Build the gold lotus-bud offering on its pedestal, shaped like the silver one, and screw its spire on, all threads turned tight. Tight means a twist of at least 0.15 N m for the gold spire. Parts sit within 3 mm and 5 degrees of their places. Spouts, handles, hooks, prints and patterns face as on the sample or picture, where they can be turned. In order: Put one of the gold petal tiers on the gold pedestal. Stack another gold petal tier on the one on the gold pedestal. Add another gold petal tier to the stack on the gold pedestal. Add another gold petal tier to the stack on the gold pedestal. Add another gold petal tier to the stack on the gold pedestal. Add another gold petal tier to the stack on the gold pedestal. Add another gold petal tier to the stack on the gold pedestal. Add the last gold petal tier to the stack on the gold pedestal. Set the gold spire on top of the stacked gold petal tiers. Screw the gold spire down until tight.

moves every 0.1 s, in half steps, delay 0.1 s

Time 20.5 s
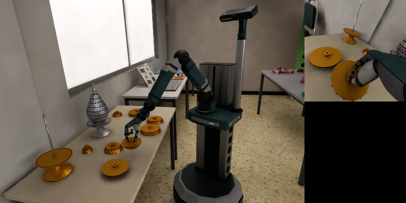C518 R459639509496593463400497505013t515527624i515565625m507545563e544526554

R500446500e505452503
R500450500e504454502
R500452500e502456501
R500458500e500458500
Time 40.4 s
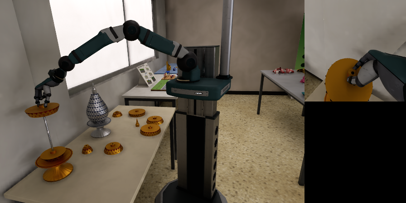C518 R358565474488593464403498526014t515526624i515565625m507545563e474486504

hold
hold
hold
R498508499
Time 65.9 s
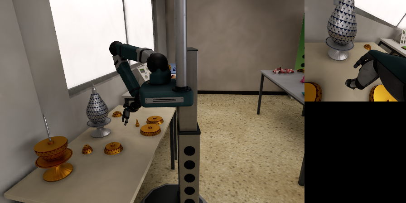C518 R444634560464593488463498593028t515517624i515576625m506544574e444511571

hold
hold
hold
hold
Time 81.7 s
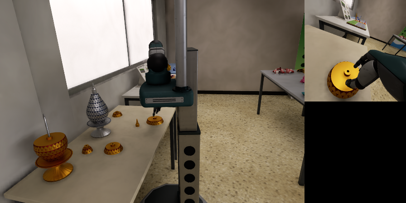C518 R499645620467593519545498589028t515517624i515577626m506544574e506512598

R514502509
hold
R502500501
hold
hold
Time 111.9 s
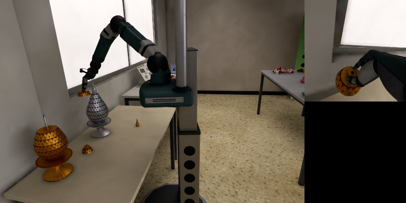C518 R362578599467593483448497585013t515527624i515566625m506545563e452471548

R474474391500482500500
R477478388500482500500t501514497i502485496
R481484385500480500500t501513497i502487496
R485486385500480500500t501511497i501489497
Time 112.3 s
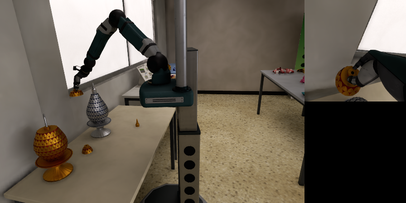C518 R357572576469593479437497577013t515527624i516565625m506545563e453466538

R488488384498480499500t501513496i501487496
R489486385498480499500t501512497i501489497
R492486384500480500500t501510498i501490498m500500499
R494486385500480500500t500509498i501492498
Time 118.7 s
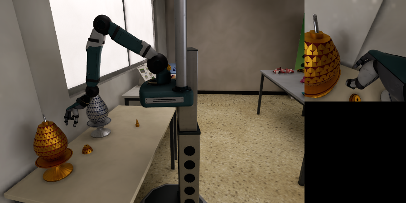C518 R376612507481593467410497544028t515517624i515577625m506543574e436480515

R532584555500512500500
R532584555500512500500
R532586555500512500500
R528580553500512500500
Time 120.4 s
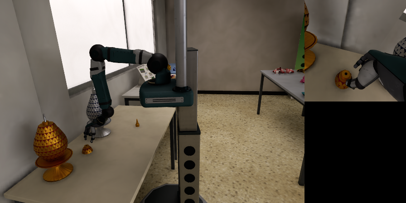C518 R386648526476593471418497557028t515517624i515577625m506543574e422513528

R484526486500496500500t500512500i500487500
R488528488t500512500
R492524494500498500500t501504499i501495499
R495520497t500502500i500497500
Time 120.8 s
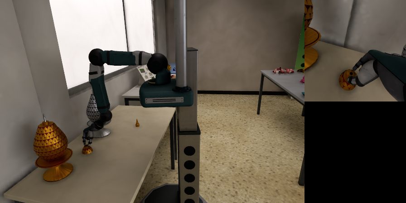C518 R383653524477593470417497556011t515528624i515565625m507543574e421518527

R499512497t501503499i501495499
R501510498t500507498i501491498m500500498
Rt500509498i501490498m500500497
Rt500510498i501490497m500500497
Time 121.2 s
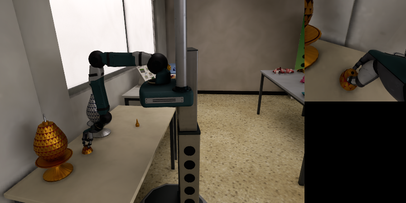C518 R383655524477593470417497555013t515526624i515566626m507543572e421520526

Rt500511498i501489497m500500497
Rt501512498i502488497m500500497
R502500501t501513497i502487497m500500497
R500490500t500514496i502486496m500500497
R498474499i502484495m500500497
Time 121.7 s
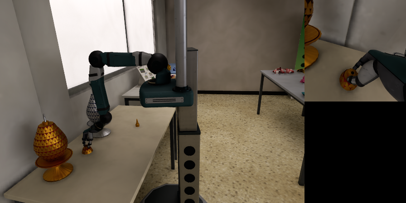C518 R383654524477593470417497555012t515527624i515565626m507543568e421519526

R494450493500498500500t501511497i502487496m500500497
R492430488500496500500t501507498i501492498
R487412481500494500500m500501498
R481400474500494500500t501509498
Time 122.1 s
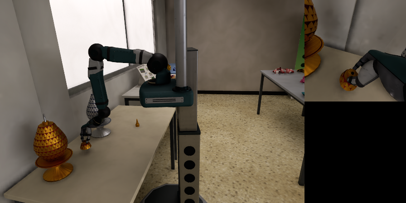C518 R381640522478593470416497553014t515526624i515565625m507544564e423506524

R479392470500492500500t501510498i501492498
R479392468500492500500
R478392466500492500500
R477392463498492499500t500508498
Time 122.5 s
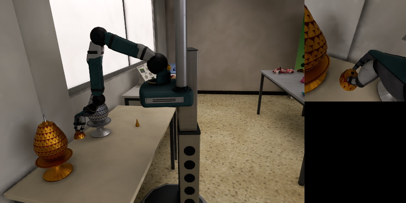C518 R377618515479593469413497549014t515526624i515565625m507544564e432485520

R478394461498492499500
R479394459500492500500
R477394459500490500500
R479396455500490500500
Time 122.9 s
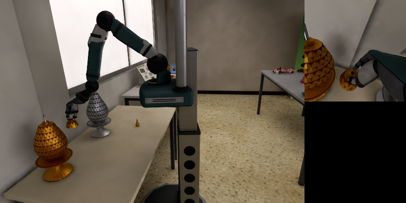C518 R372595507481593467410497543014t515526624i515565625m507544564e446468515

R476398451500490500500
R476402447500490500500t501509498
R473406439500488500500
R470416431500486500500
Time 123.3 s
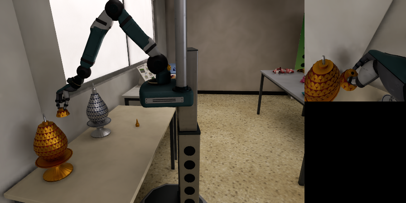C518 R367574497484593466407497536014t515526624i515565625m507544564e458458511

R468436421500486500500t502511498i502490497
R466458416498486499500t502513498i502488497m500501499
R469482424500488500500t501514497i502487496
R477498436500488500500t501516496i502485496
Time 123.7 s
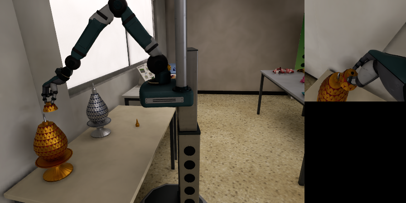C518 R360565481488593465404497527014t515526624i515565625m507545563e459458507

R483506455t501517495i502484495
R491504472500496500500t501512497i502488497
R495504487t500507498i501492498
R498500495499500502500
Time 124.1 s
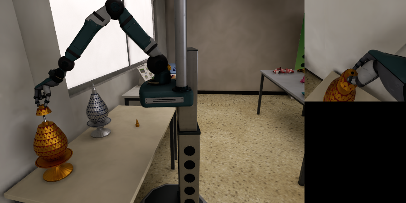C518 R358566474490593464403498523014t515526624i515565626m507545563e457460504

hold
Rm500499501
hold
hold
R498506499
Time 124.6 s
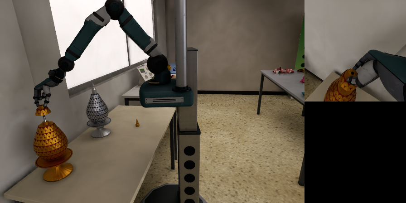C518 R358566474489593464403497523014t515526624i515565625m507544564e457460504

R497512501
R497518501
R500522500
R500520500
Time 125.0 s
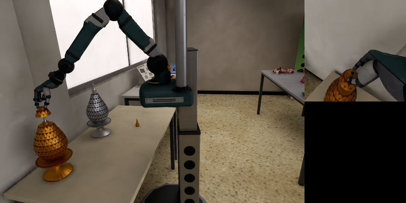C518 R358569474489593464403497523014t515526624i515565625m507544564e455462504

R500516500
R500518500
R500524500
R500530500
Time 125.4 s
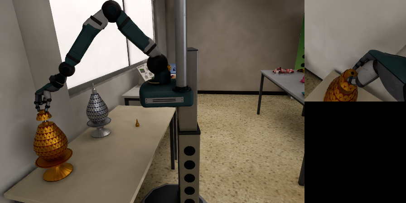C518 R357573474489593464403497523014t515526624i515565625m507544564e452464503

R500532500
R500530500
R500522500
R500516500
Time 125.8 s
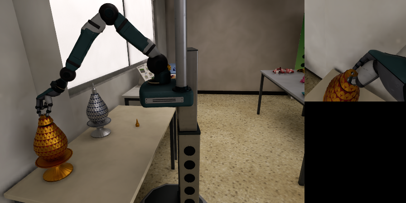C518 R358579474489593464403497523014t514526624i515565625m507544564e449467502

R500510500t501507499i501494499
Rt500502500i500498500
Rt500499500i500501500
Rt500497500i500503500
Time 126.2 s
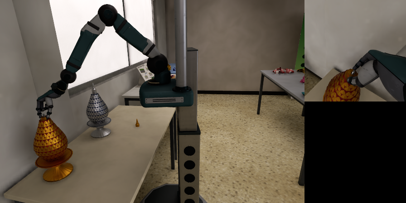C518 R358581474489593464403497523015t514525624i515566626m507544564e448467502

Rt500495500i500505500
Rt501491500i500511500m500499505
Rt501494500i500508500m500499507
Rt501497500m500499507
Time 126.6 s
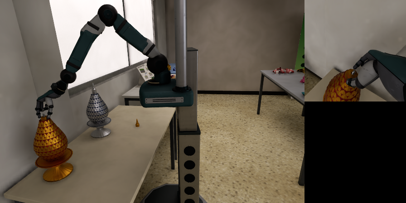C518 R358581474489593464403497523027t515517624i515576626m507543568e448467502

Rm499500505
Rm499500504
hold
hold
R507496510t500498500i500502500
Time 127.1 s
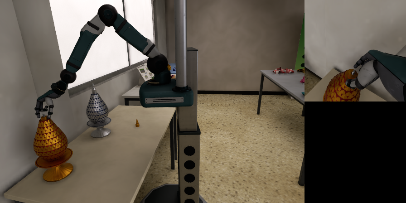C518 R358581474489593464403497523028t515517624i515577626m506543574e448467502

R512492521500502500500
R526494539500506500500
R539500553500508500500
R552508568500512500500
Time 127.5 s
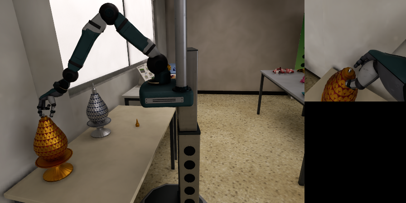C518 R362580479488593464403497526030t515515624i515578626m506543574e452464505

R560516579500514500500
R567522584501516498500
R566526586501516498500
R566530586500518500500
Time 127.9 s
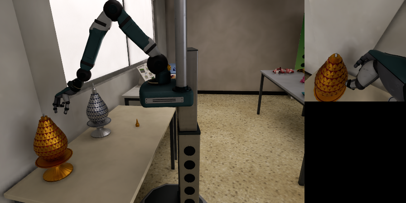C518 R374583496484593466407497535031t515515624i515578626m506543574e455460511

R566534586500518500500
R566538586501520498500
R563542582501520498500
R562550580500520500500
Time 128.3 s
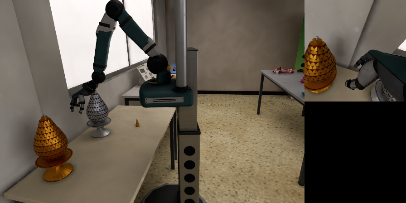C518 R388590513480593468412497548031t515515624i515578626m506543574e454461518

R561556577500520500500
R561562572501520498500
R561566568501520498500
R562568566500522500500
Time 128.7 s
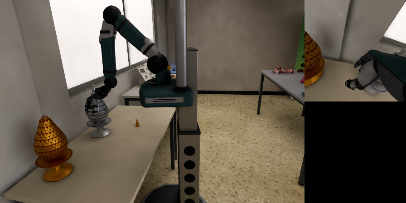C518 R401602528476593471420498560031t515515624i515578626m506543574e446469528

R565566565500522500500
R569564565500524500500
R572562564500524500500
R573560565500526500500
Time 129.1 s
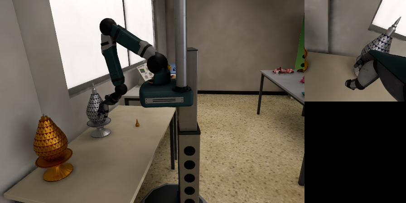C518 R414616541471592476432498573031t515515624i515578626m506543574e438485542

R573558565501528498500
R575554566500530500500
R578552565502532501500
R580548566502532501500
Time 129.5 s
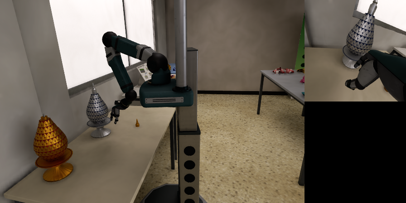C518 R430628554466592482448498586031t515515624i515578626m506543574e438501560

R580544566501534498500
R582538567501536498500
R581532568500538500500
R576530575500538500500
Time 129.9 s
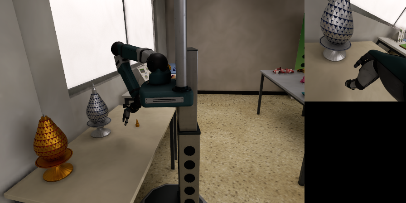C518 R446637567463593491471498596031t515515624i515578626m506543574e450513578

R570530583501536498500
R563532589501534498500
R557532591501532498500
R550532587501528498500
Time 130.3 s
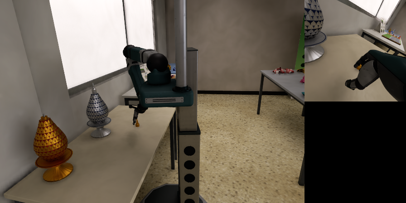C518 R459644585462593501497498600031t515515624i515578626m506543574e468517591

R545530583501524498500
R536526570501518498500
R530520554501514498500
R521514536
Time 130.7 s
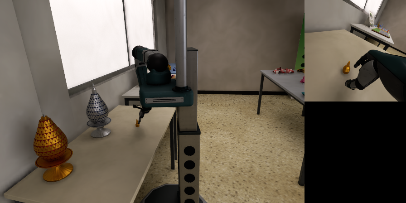C518 R467650601463593507512498599031t515515624i515578626m506543574e478519595

R513508524500506500500
R508504512
hold
hold
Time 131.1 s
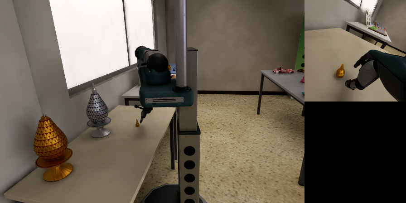C518 R470652605463593508516498599031t515515624i515578626m506543574e481520596

hold
hold
R492502503500498500500
R483504503500496500500
R476510504500494500500
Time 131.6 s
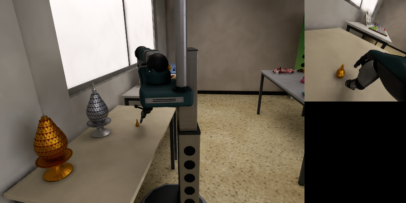C518 R468652606463593507515498599031t515515624i515578626m506543574e479520596

R472514507500492500500
R472518509502492501500
R472522507500492500500t500507500i500493500
R476526504500494500500t500513500i500487500
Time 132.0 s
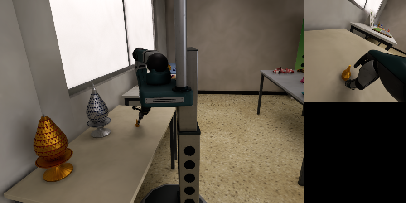C518 R462656607463593506509498600029t515516624i515577626m506543574e475523595

R480526504500496500500t500512500i500487500
R488524501500498500500t500504500i500492500
R495520502t500503500
R497516501t501503499i501493498
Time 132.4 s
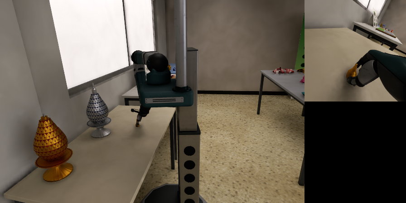C518 R460661608463593505507497600016t515524625i515568626m506543574e474528594

R498510499t501509498i502489497m500500498
R500504500t501509498i502489497m500500497
Rt500511497i501488497m500500497
Rt500512497i501487497m500500497
Rt500513497i501486496m500500497
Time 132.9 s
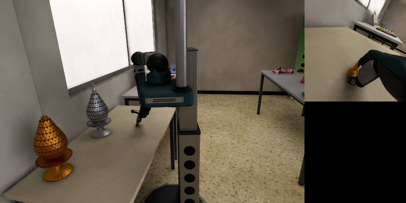C518 R459662608463593505507497600014t515525624i515566626m506543571e473529594

R499500497t500514497i502485496m500500497
R498492495500498500500t501516496i503484495m500500497
R493480490
R483462479500494500500t502517496i503483495m500500497
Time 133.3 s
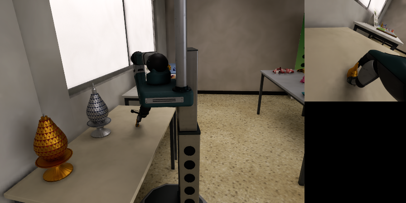C518 R459660607463593505506498600014t515525624i516565626m506543567e473527594

R472450465500488500500
R459442450500484500500
R449438439500480500500m500501498
R444436430500476500500
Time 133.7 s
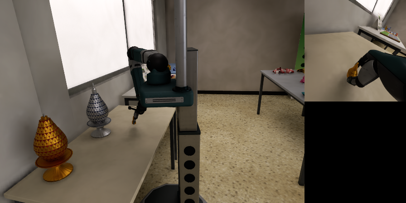C518 R451648597463593501495498600014t515525624i516566626m506544564e465516589

R441438427500474500500
R440442426500472500500
R438444425500472500500
R437444422499472502500
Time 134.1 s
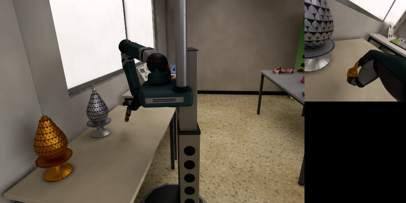C518 R440636582464593494476497597014t515525624i516566626m506544563e453504578

R438446420499470502500
R438448420500470500500
R436450420500470500500
R436450420499470502500
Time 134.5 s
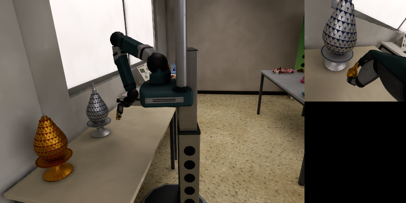C518 R427625566466593486455497589014t515525624i516566626m506544563e445492562

R436450420500470500500
R436450420498470499500
R436450420498470499500
R437448418499472502500
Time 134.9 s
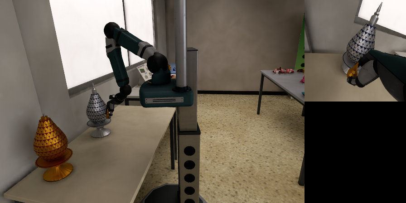C518 R414614550470593479437498578014t515525624i516566626m506544563e443479545

R437448418499472502500
R439448419500472500500
R439448419500474500500
R437448418499476502500
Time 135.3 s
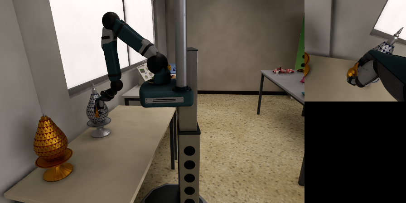C518 R402603533475593473423497563014t515525624i516566626m506544563e447469530

R439448417497476501500
R439448417498478499500
R441448418500478500500
R439448417500480500500
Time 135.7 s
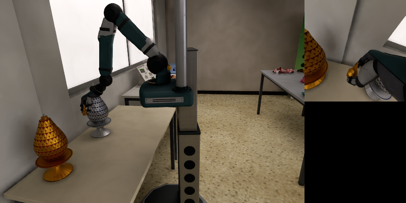C518 R389593516480593469413497550014t515525624i516566626m506544563e453462519

R441448418499480502500
R441450418499482502500
R439452417500482500500
R439454417500484500500
